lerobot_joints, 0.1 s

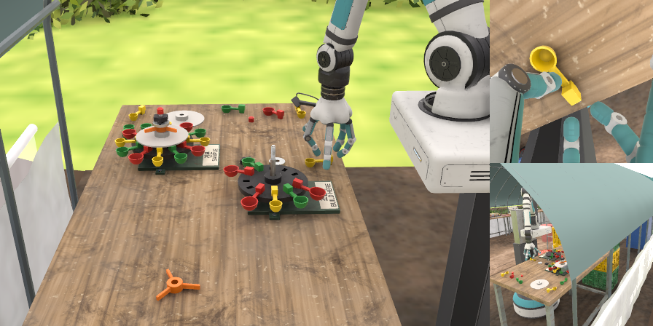R joints 52 26 138 0 16 121, 268 -266 44, 0 0 -100, -99 -13 0, 43, tips 0 -30 147, 113 -37 129, 18 24 147, -17 24 146, -113 -37 129. Torso joints 725. Base. Camera 491 1126 722, 0 -89 -46, -100 1 -1
{"j1.pos": 51.9, "j2.pos": 25.8, "j3.pos": 138.1, "j4.pos": -0.5, "j5.pos": 16.1, "j6.pos": 121.2, "grip.pos": 27, "thumb_x.pos": 0.0, "thumb_y.pos": -29.7, "thumb_z.pos": 146.9, "index_x.pos": 112.8, "index_y.pos": -36.6, "index_z.pos": 129.2, "middle_x.pos": 17.5, "middle_y.pos": 23.7, "middle_z.pos": 146.5, "ring_x.pos": -17.1, "ring_y.pos": 23.9, "ring_z.pos": 146.3, "little_x.pos": -112.6, "little_y.pos": -36.8, "little_z.pos": 129.1, "t1.pos": 725.1, "forward.pos": 0.0, "left.pos": 0.0, "turn_left.pos": 0.0}

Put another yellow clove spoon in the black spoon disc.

{"j1.pos": 52.0, "j2.pos": 27.7, "j3.pos": 137.8, "j4.pos": -0.5, "j5.pos": 14.6, "j6.pos": 121.2, "grip.pos": 18, "thumb_x.pos": 0.0, "thumb_y.pos": -20.4, "thumb_z.pos": 146.9, "index_x.pos": 112.0, "index_y.pos": -36.5, "index_z.pos": 129.6, "middle_x.pos": 12.4, "middle_y.pos": 17.1, "middle_z.pos": 146.5, "ring_x.pos": -12.5, "ring_y.pos": 17.3, "ring_z.pos": 146.3, "little_x.pos": -112.4, "little_y.pos": -36.8, "little_z.pos": 129.2, "t1.pos": 725.1, "forward.pos": 0.0, "left.pos": 0.0, "turn_left.pos": 0.0}
